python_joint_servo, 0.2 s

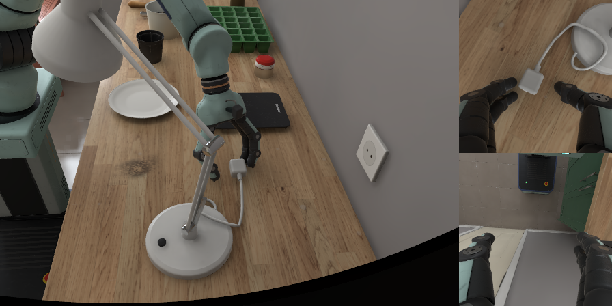R joints -43 32 -7 62 -54 121 -96, 532 15 371, 0 0 -100, 0 100 0, 152, tips 0 -92 177, 15 90 178, -15 90 178. L joints 53 11 -19 113 28 27 9, 308 734 31, 36 20 -91, 48 -88 0, 70, tips 0 47 176, 15 -44 178, -15 -47 178. Torso joints 512. Camera 908 619 620, -73 13 -67, 12 99 7
right.servo_j([-0.742, 0.567, -0.126, 1.078, -0.938, 2.110, -1.673])
right.gripper.move(0.152)
right.move_thumb(0.000, -0.092, 0.177)
right.move_index(0.015, 0.090, 0.178)
right.move_middle(-0.015, 0.090, 0.178)
left.servo_j([0.919, 0.188, -0.335, 1.974, 0.493, 0.475, 0.159])
left.gripper.move(0.070)
left.move_thumb(0.000, 0.047, 0.176)
left.move_index(0.015, -0.044, 0.178)
left.move_middle(-0.015, -0.047, 0.178)
torso.move(0.512)

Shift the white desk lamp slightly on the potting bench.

right.servo_j([-0.742, 0.565, -0.126, 1.080, -0.938, 2.109, -1.672])
left.servo_j([0.879, 0.136, -0.370, 1.974, 0.397, 0.519, 0.230])
left.gripper.move(0.077)
left.move_thumb(0.000, 0.051, 0.176)
left.move_index(0.015, -0.048, 0.178)
left.move_middle(-0.015, -0.049, 0.178)
